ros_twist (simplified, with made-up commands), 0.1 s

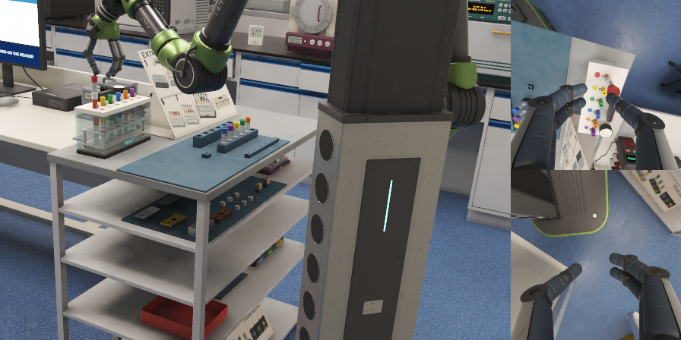R 152 -222 713, 0 0 -100, 100 0 0, 39, tips 0 -29 145, 12 28 147, -12 28 147. L 546 497 1107, 0 0 -100, 59 81 0, 28, tips 0 23 146, 12 -21 147, -12 -21 147. Base. Camera -1176 649 1435, 89 -32 -33, -31 -95 7

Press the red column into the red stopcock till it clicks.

right_twist: {linear: {x: 0.000, y: 0.000, z: 0.000}, angular: {x: 0.00, y: 0.00, z: 0.00}}
right_gripper: {position: 0.040}
right_thumb: {thumb_x: 0.000, thumb_y: 0.000, thumb_z: 0.000}
right_index: {index_x: 0.000, index_y: 0.000, index_z: 0.000}
right_middle: {middle_x: 0.000, middle_y: 0.000, middle_z: 0.000}
left_twist: {linear: {x: 0.013, y: -0.227, z: -0.029}, angular: {x: 0.00, y: 0.00, z: 0.00}}
left_gripper: {position: 0.027}
left_thumb: {thumb_x: 0.000, thumb_y: -0.017, thumb_z: -0.002}
left_index: {index_x: 0.000, index_y: 0.000, index_z: 0.000}
left_middle: {middle_x: 0.000, middle_y: 0.000, middle_z: 0.000}
cmd_vel: {linear: {x: 0.000, y: 0.000}, angular: {z: 0.00}}
